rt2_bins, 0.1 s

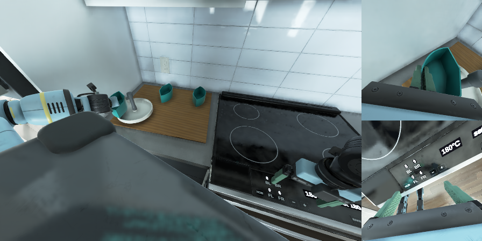R 380 -207 1015, 0 0 -100, 0 -100 0, 110. L 336 658 1033, 44 70 -57, 85 -53 0, 6. Base. Head 32 45. Camera 92 43 1438, 60 37 -71, 53 -85 0

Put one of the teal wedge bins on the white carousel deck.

0 128 128 128 128 128 128 0 128 127 125 128 128 128 254 128 128 128 128 128
